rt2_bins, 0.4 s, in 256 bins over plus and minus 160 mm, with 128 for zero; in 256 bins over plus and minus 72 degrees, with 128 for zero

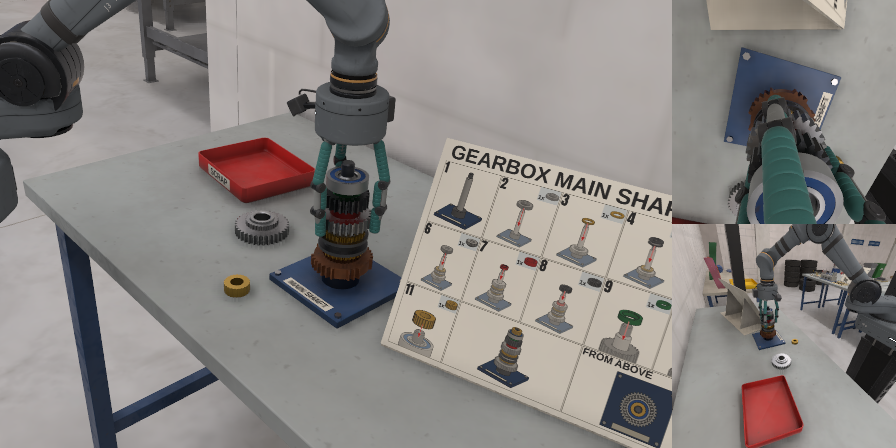R 529 -324 121, 0 0 -100, -52 -85 0, 78. Camera -102 -951 614, 61 62 -49, 73 -68 5

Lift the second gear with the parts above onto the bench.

0 128 128 145 128 128 128 118
